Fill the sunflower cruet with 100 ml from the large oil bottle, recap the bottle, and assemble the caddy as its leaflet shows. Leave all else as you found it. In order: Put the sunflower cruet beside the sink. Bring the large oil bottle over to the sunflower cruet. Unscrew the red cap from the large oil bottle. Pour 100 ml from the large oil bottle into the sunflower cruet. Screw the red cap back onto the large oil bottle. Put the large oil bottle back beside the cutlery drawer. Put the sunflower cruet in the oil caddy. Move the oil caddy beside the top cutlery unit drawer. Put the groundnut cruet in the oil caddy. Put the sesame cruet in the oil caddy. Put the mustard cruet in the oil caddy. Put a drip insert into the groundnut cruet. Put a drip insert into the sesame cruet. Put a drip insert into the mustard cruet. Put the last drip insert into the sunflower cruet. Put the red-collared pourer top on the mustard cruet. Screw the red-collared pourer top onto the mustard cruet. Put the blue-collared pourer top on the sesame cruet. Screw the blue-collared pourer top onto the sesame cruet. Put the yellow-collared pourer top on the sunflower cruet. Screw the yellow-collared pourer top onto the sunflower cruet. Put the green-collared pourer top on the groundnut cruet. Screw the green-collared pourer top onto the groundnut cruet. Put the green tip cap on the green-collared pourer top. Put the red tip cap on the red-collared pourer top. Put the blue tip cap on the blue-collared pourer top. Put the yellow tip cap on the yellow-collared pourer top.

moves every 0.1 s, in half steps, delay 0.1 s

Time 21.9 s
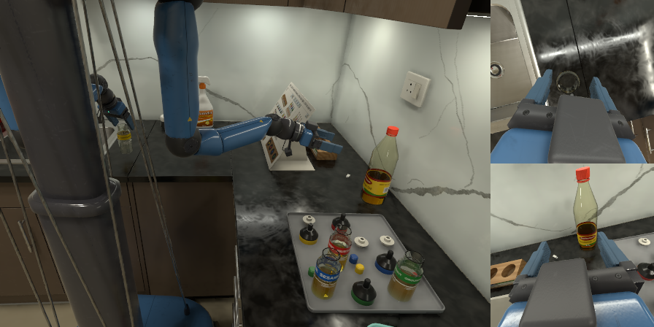C529 R585609482597524498498500400094e462587441 L379620549518585549590506456075e355587444

R559558467 L539438511523580516500
R553552471 L538440510526580515488
R544544475 L537442507530578515500
R535536480 L538440508535578515494
R528528485 L541438507539574515500
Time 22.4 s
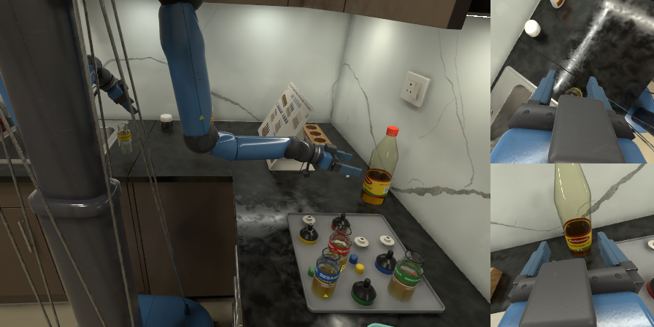C529 R599623475597524499498500400094e472586445 L389604552540579547539531414063e355587450

R521520488500502500500 L540438509540570514500
R512512495 L538442508538560510500
L532448507532548507500
L522460505520530505500
L514474503510514503500
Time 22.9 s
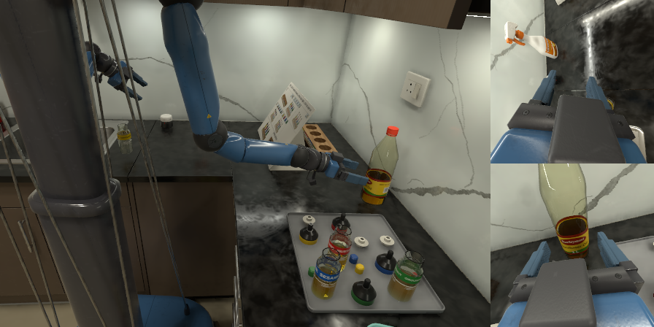C529 R604628472597524498498500400094e477586446 L400586554560568542479564426060e356585461

L510484503
L506490501503502499500
L503494499
hold
L500498500
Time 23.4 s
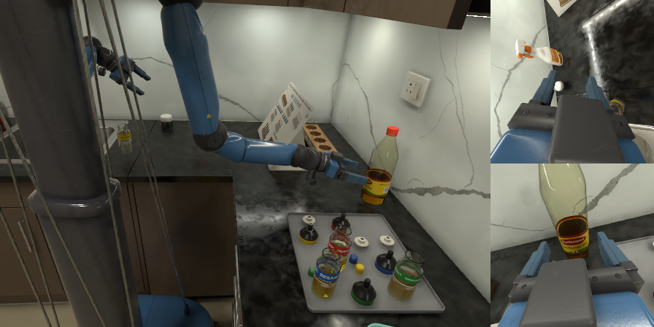C529 R604627472597524498498500400094e477586446 L402583554562567542476567430060e357585462

hold
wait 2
R520498496
R540498496 L500500500
R555500497
R559502498499500502500
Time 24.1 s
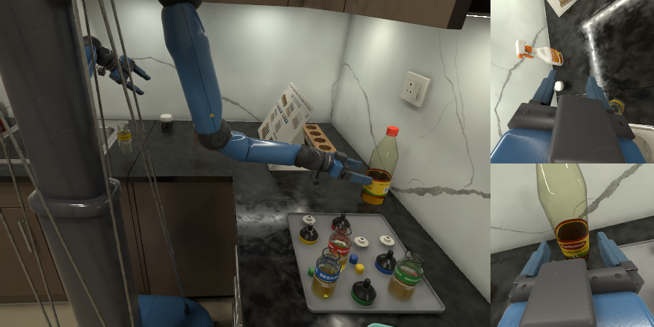C529 R608627472597524498498500400094e481585448 L402583554562567542476567429060e357585462

R556500499
R552500499
R543500499
R532500498
R516500499
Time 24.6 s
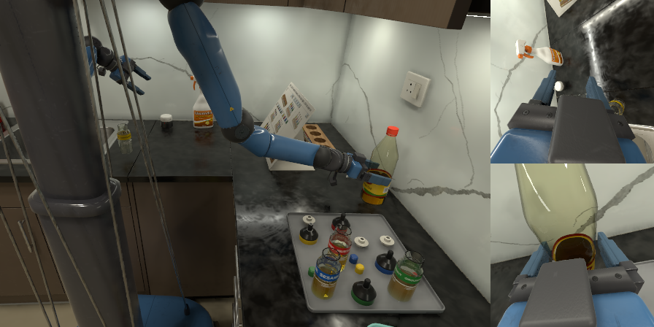C529 R624627472597524498498500400094e499579452 L402583554562567542476567429060e357585462

hold
hold
R500500500500500500496
hold
R500500500500500500496
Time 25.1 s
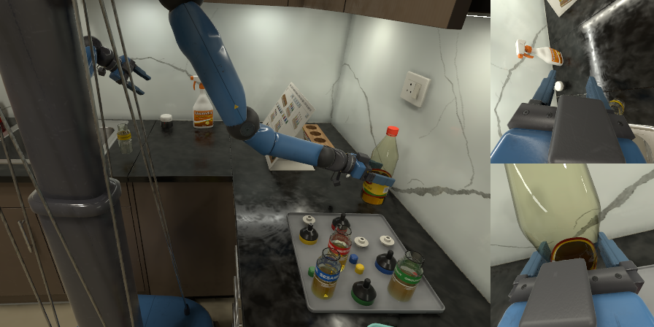C529 R625627471597524498498500400094e499578452 L402583554562567542476567429060e357585462

R500500500500500500496
hold
hold
R498498499500500500496
hold
R500500500500500500496
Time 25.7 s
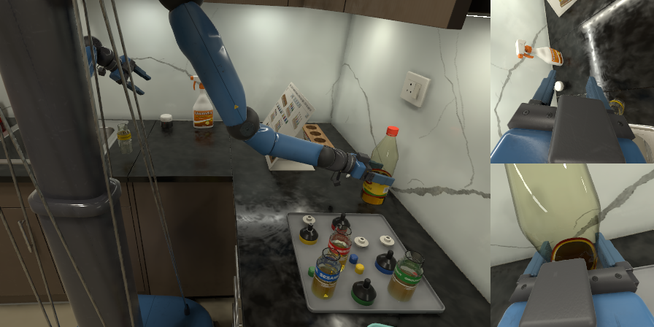C529 R625627471597524498498500400086e499578452 L402583554562567542476567429060e357585462

hold
R500500500500500500496
hold
R501500498500500500496
hold
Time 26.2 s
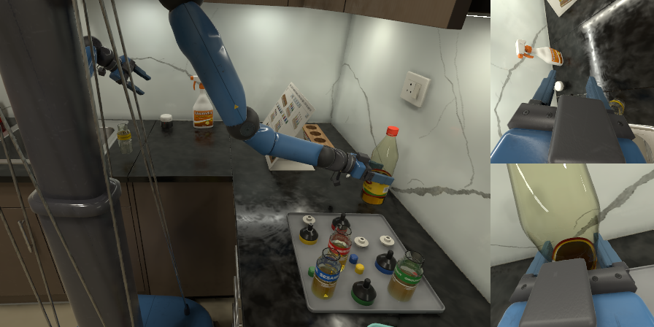C529 R625627472597524498498500400079e499578452 L402583554562567542476567429060e357585462

R500500500500500500496
hold
R500500500500500500505
R501496498 L504498500500502500500
R501472498 L526496497502504501500
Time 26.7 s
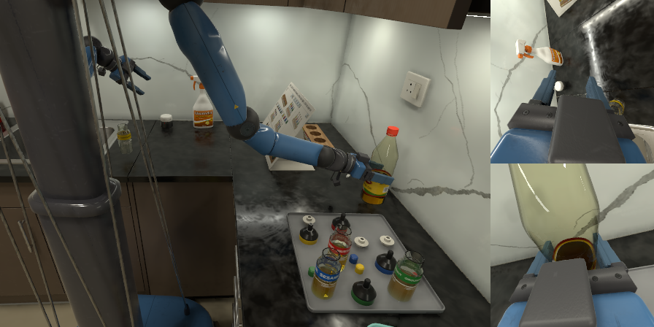C529 R625627471597524498498500400078e499578452 L402583554562567541475566430060e357585462

R502444505497498501500 L550494494504506504500
R507432539489490499500 L555494494508508506500
R509436576480480499500 L549496496509508504500
R510436592477478497500 L539504502505506503500
R507436593477478497500 L526512506504504502500
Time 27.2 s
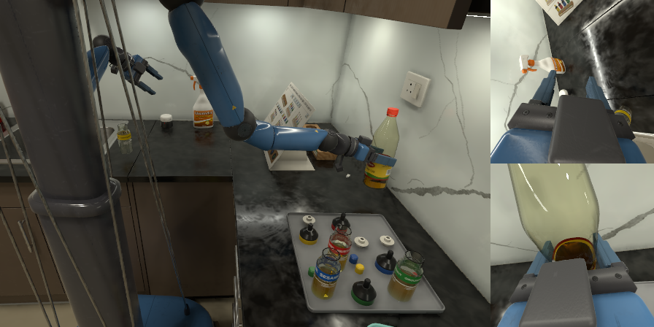C529 R627613483597525505508490401078e497579453 L415582553562567541468569435060e360584463

R504436594478476495500 L513508506
R500434594479474494500
R493434590479474492500
R489432589480474490500
R484436590481474488500
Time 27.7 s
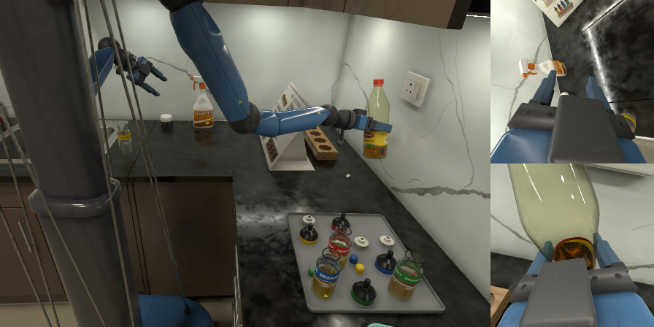C529 R627595511594522524531467411078e500576460 L418584554562567541467570436060e361584464

R481436591481474488500 L498500499
R475438590483474489500
R468442591486474488500
R462446593490474488500
R458448593492476489500
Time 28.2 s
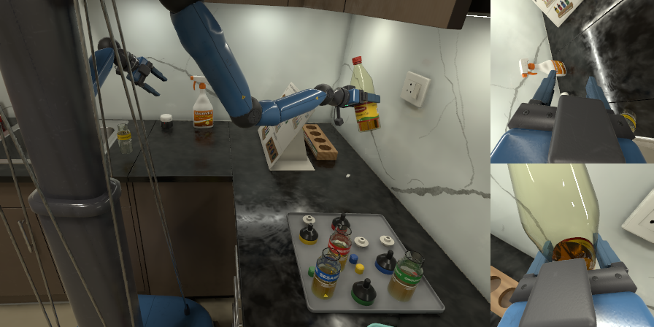C529 R619579538588517544547451426078e501574467 L418584555562567541467570436060e361584464

R451454589492476489500
R446456589494474490500
R443456587494476490500
R439458586494476490500
R434458583496476489500
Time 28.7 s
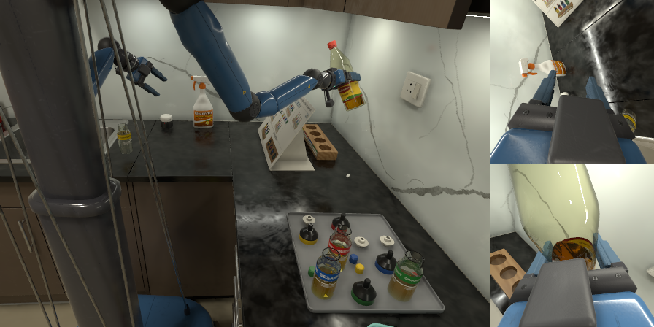C529 R604568563577514562557443442078e500572474 L418584555562567541467570436060e361584464

R433456580497476487500
R430458577497476487500
R425460574497476487500
R419462571499476488500
R418462569500478491500
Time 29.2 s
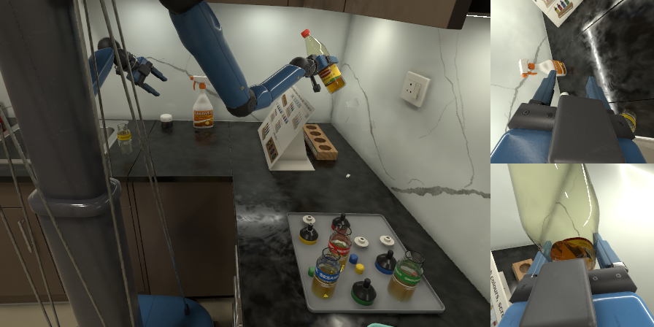C529 R587558583564508577562436455078e497571479 L418584555562567541467570436060e361584464

R416466565500478491500
R412468563500476491500
R408472559502476492500
R413476553504478493500
R444486530502486496500
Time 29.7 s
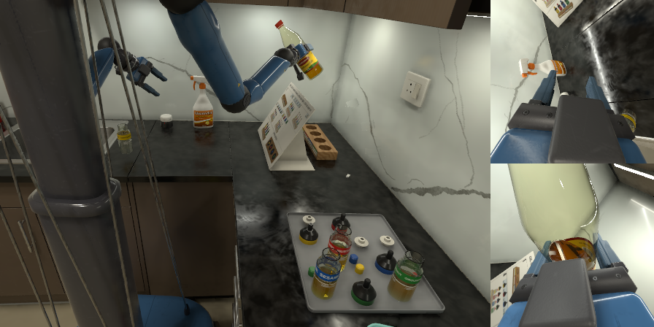C529 R562550601546503589566431469078e493570484 L418584555562567541467570436060e361584464

hold
hold
R502498496
hold
R499496497499500497500
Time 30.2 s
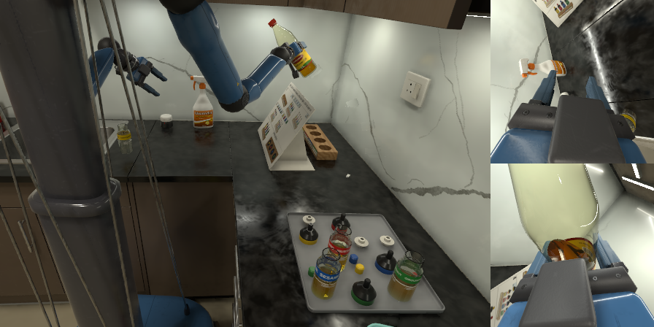C529 R558550604542503591567431471078e491569486 L418584554562567541467570436060e361584464

hold
R498496499 L496498498
L495498497
hold
hold
